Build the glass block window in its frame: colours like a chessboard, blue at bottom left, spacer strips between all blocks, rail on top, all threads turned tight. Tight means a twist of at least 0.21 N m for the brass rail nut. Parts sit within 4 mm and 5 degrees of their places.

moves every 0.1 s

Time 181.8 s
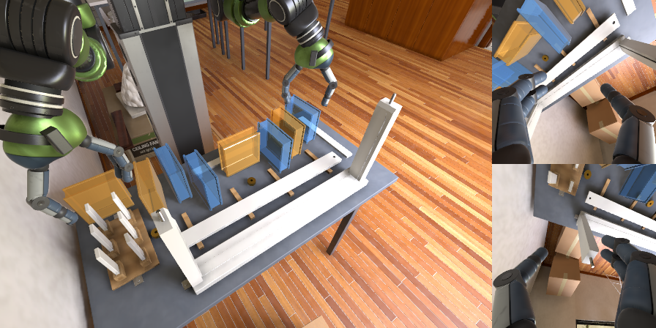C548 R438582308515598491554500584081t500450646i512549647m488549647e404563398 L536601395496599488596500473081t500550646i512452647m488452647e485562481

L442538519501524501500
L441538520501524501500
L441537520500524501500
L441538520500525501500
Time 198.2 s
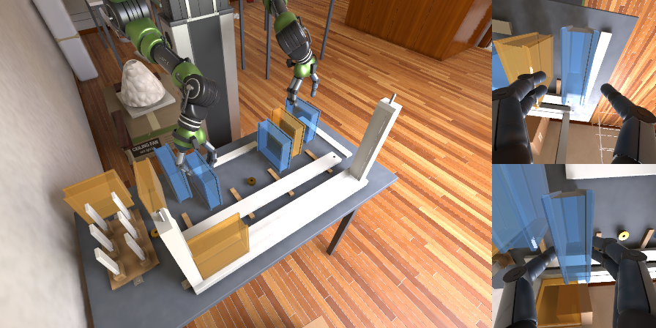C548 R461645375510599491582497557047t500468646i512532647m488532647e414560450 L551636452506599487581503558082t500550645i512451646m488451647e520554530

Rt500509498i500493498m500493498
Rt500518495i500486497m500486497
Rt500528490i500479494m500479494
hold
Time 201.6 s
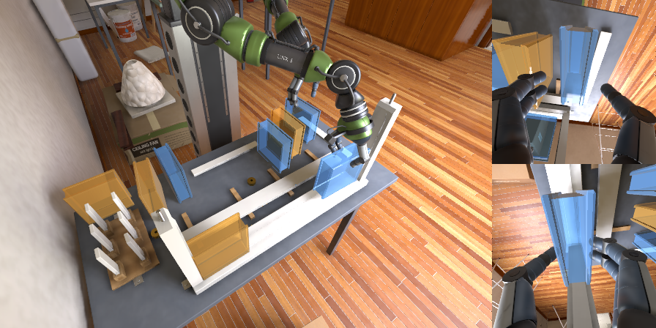C548 R569633372509599509449497586044t500469645i512531646m488531646e476552413 L551636452506599487581503558082t500550645i512451646m488451647e520553531

R508500499
R502498500500498499500
hold
hold
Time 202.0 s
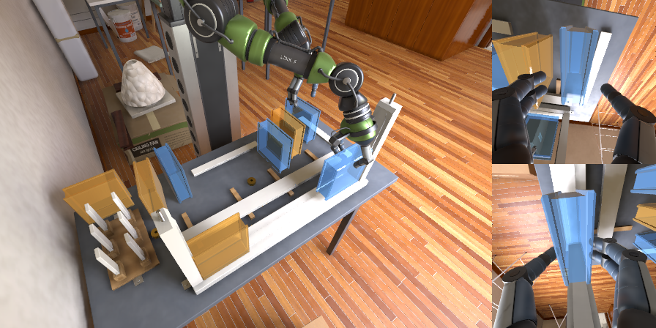C548 R570633372510599510446497584044t500469645i512531646m488531646e479550412 L551636453506599487581503558082t500550645i512451646m488451647e520553531

R499496500
hold
hold
R502498503
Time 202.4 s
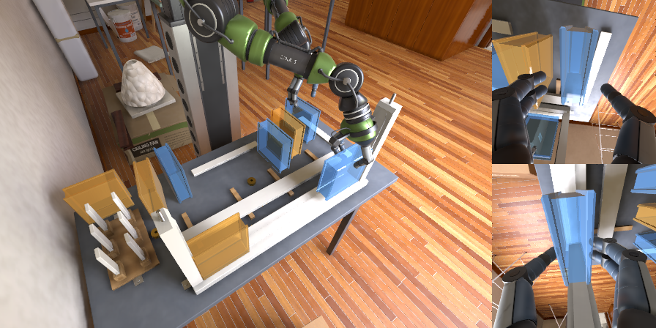C548 R571634372510599510446497584044t500469645i512531646m488531646e479550412 L551636452506599487581503558082t500550645i512451646m488451647e520553531

R505499507500500500500
R508502509
R509503508
R507505506
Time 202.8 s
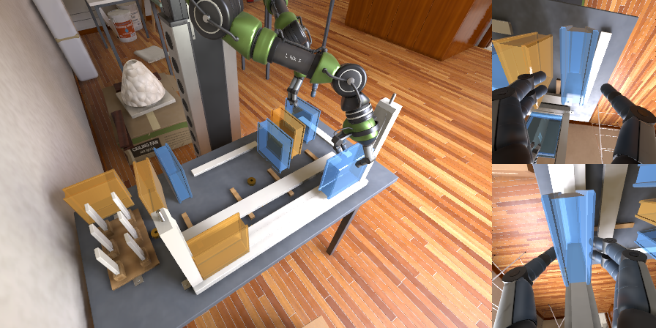C548 R573636375510599510446497584044t500469645i512531646m488531646e482548412 L551636453506599487581503558082t500550645i512451646m488451647e520553531

R504506504
R501506503
R499506502
R499503502500500500500
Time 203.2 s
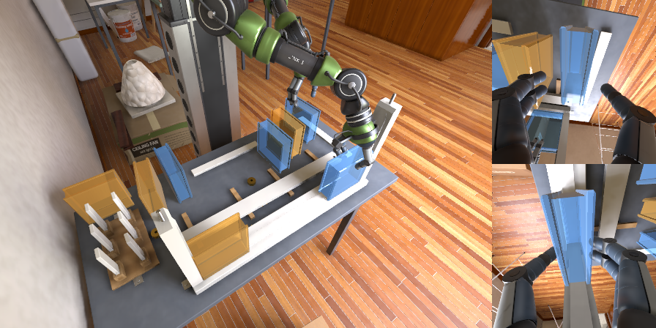C548 R574639375509599510446497584044t500469645i512531646m488531646e485546411 L551636452506599487581503558082t500550645i512451646m488451647e520553531

R500499501
hold
hold
hold
R499502502t500511498i500490498m500490498
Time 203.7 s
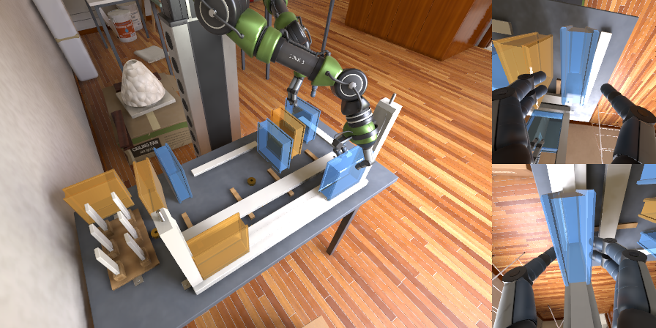C548 R574639375509599510446497584044t500469645i512531646m488531646e486546411 L551636452506599487582503558082t500550645i512451646m488451647e520553531

R498503502t500499500i500499500m500499500
R498502502t500499500i500501500m500501500
R498499502t500498500i500503500m500503500
R498490501t500497500i500504500m500504500
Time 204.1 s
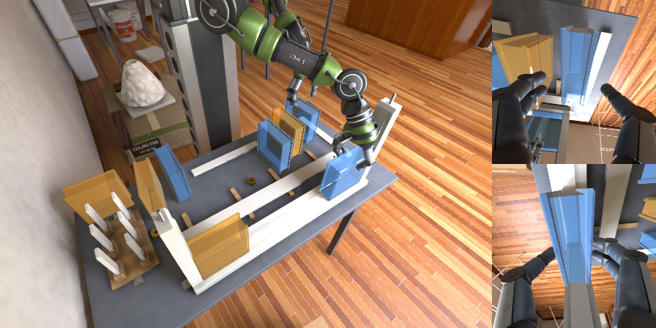C548 R574639375510599510446497584049t500467645i512532647m488532646e486545411 L551636453506599487581503558082t500550645i512451646m488451647e520553531

R497479500500501500500t500493500i500508500m500508500
R491470498499505501500t500483500i500515500m500515500
R483467497499510502500t500486500
R471472497498516503500t500491500i500509500m500509500
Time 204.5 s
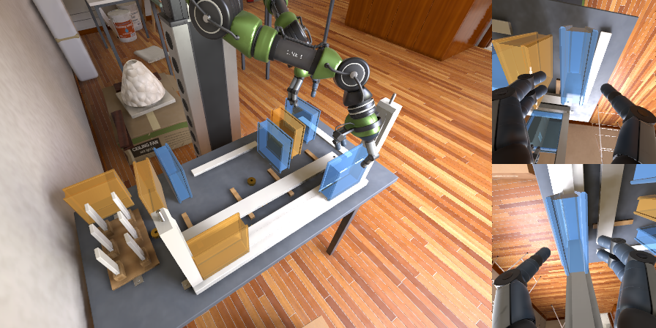C548 R573631375509599509450497587075t500453645i512545647m488545647e481549413 L551636453506599487581503558082t500550645i512451646m488451647e520553531

R462479496498521503500
R453487496498524503500
R448492496498526504500
R444496497498526504500
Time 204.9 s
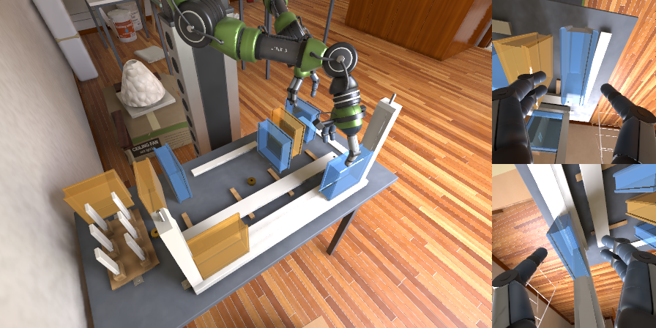C548 R559626373508600504473498596081t500450645i512549647m488549647e470555416 L551636453506599487581503558082t500550645i512451646m488451647e520553531

R443499497498526504500
R442501497498526504500
R442501497498526504500
R442501498498526503500
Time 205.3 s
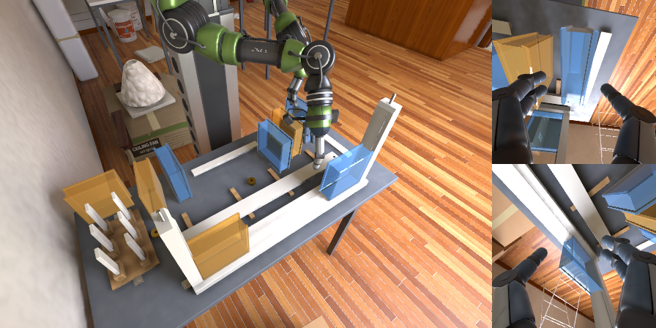C548 R541626371505600500503499600082t500450645i512549647m488549647e459560419 L551636452506599487581503558082t500550645i512451646m488451647e520553530

R442501498498526503500
R442502498498526503500
R442502498498526503500
R442502498498526502500
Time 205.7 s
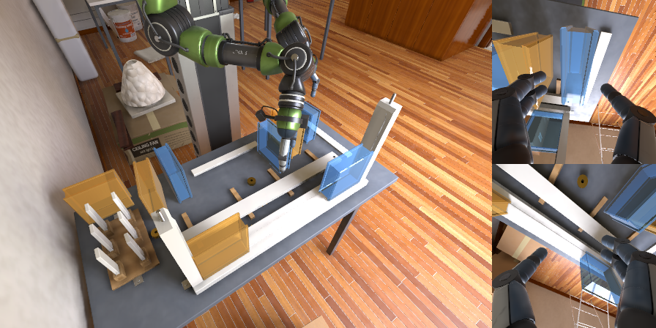C548 R522626369502600497532502595082t500450645i512549647m488549647e448562423 L551636452506599487581503558082t500550645i512451646m488451647e520553530

R442502498498526502500
R442502498498525502500
R442502498498525502500
R442502498497526502500
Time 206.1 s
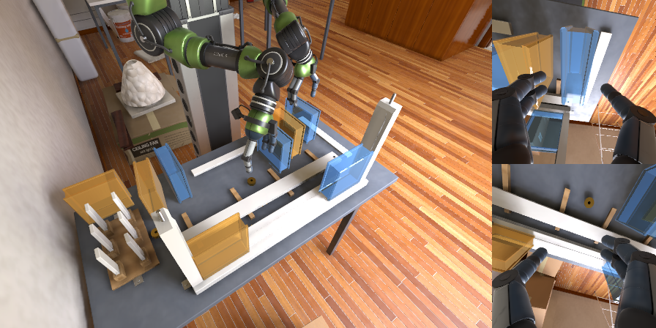C548 R503627368499600495557505582082t500450645i512549647m488549647e439564426 L551636452506599487581503558082t500550645i512451646m488451647e520553530

R442502498497526502500
R443501499497526501500
R443502499497526501500
R443502499497526501500
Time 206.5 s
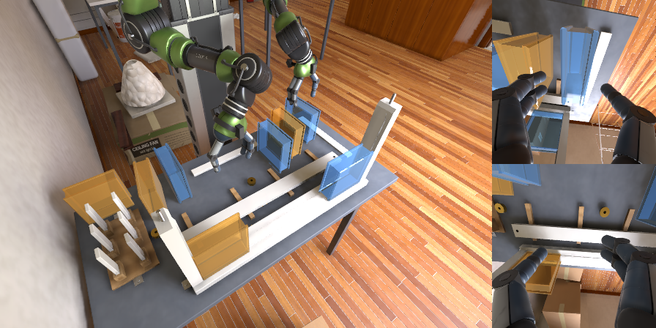C548 R485628367496600493579507561082t500450645i512549647m488549647e431564431 L551636453506599487581503558082t500550645i512451646m488451647e520553530

R443502499497526501500
R443501498496526501500
R443501499496526501500
R443502499496526501500
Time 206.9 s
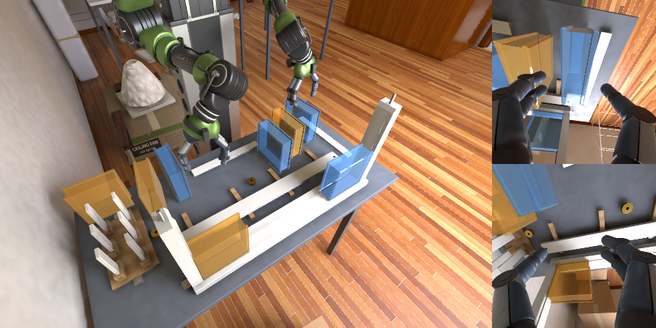C548 R466628365494599490593509535082t500450645i512549647m488549647e426563437 L551636453506599487581503558082t500550645i512451646m488451647e520553530

R444502499496525501500
R444502499495525501500
R444501499495525501500
R444501499494526501500
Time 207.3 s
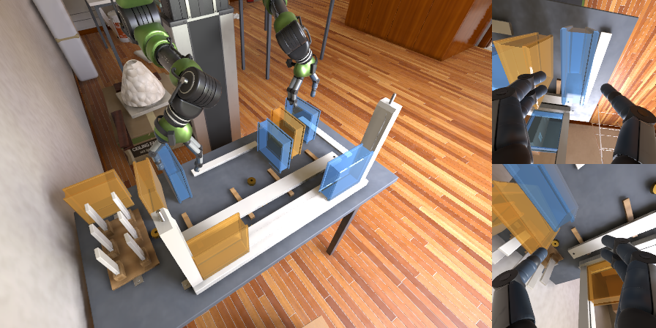C548 R448629364490599488599510507082t500450645i512549647m488549647e424562443 L551636453506599487581503558082t500550645i512451646m488451647e520553530

R444501499494526501500
R444502500494526501500
R444502499494525501500
R444501499494525501500
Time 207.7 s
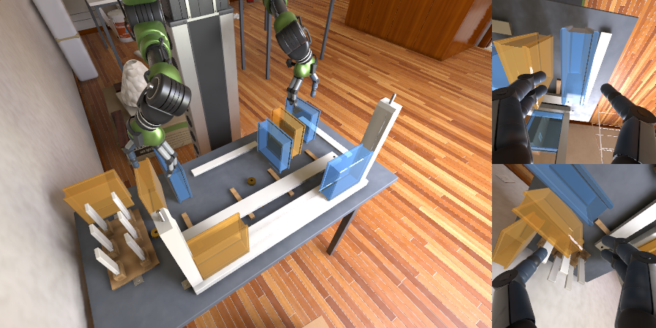C548 R430630363487598485597510477082t500450645i512549647m488549647e427562448 L551636453506599487581503558082t500550645i512451646m488451647e520553530

R444501500494525501500
R444501501493525501500
R445502501493525501500
R445502500492525502500
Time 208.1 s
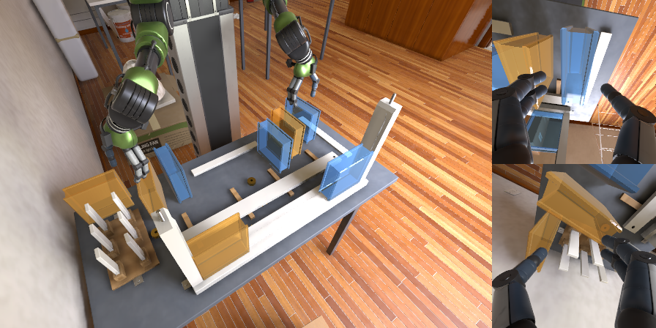C548 R411630362482597482587507450082t500450645i512549647m488549647e432562448 L551636453506599487581503558082t500550645i512451646m488451647e520553530

R445503500492525502500
R446504500492525502500
R448506501492524502500
R456509501492522502500
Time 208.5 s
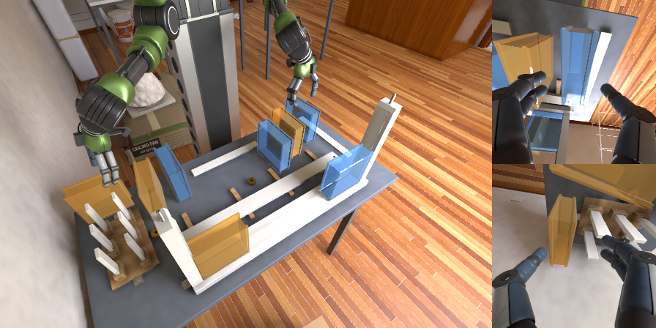C548 R393631362476595480569502428082t500450645i512549647m488549647e436563443 L551636453506599487581503558082t500550645i512451646m488451647e520553530

R465511501493520502500
R475510501495515502500
R483508500497511501500
R491506500498506501500
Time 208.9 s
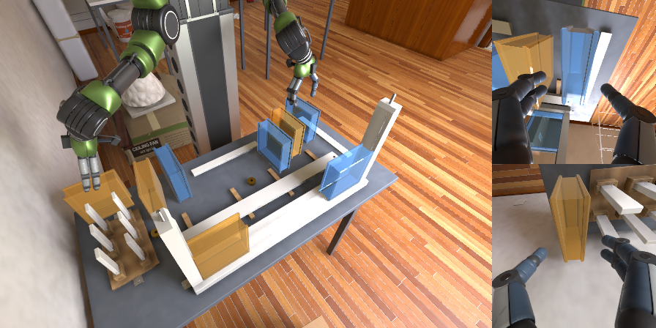C548 R384635361470593479554498416082t500450645i512549647m488549647e436563438 L551636452506599487581503558082t500550645i512451646m488451647e520553530

R496504500
hold
hold
hold
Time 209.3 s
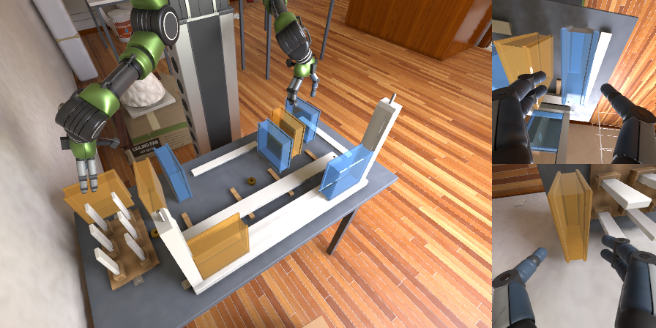C548 R382636361469593479552498415082t500450645i512549647m488549647e436564437 L551636453506599487581503558082t500550645i512451646m488451647e520553530

R500511500500501500500t500505500i500496500m500496500
R499523499t500513500i500488500m500488500
R499531499t500513500m500488500
R499530499t500512500i500488500m500488500
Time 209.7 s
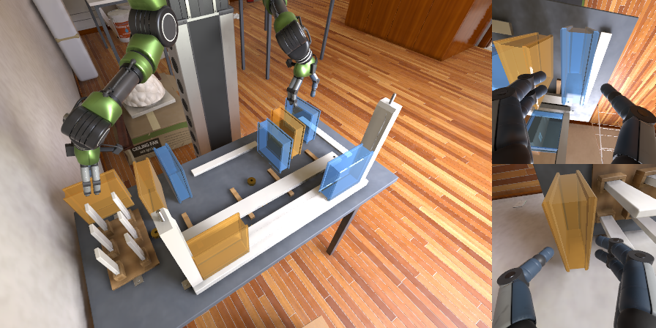C548 R382643361469593479551498414059t500462645i512538647m488538647e435564435 L551636453506599487581503558082t500550645i512451646m488451647e520553530

R499522500t500511500i500488500m500488500
R500513500t500504500i500497500m500497500
Rt500513497i500490498m500490498
Rt500523492i500482495m500482495
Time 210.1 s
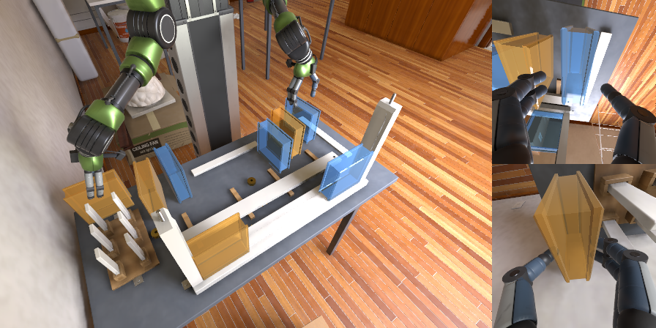C548 R382647361469593479551498414045t500469645i512532646m488532646e435564433 L551636452506599487581503558082t500550645i512451646m488451647e520553530

Rt500528490i500477494m500477494
Ri500479494m500478494
Ri500478494m500477494
Rt500526491m500478494
R501496501t500525492i500479495m500479495
R501488501501499500500
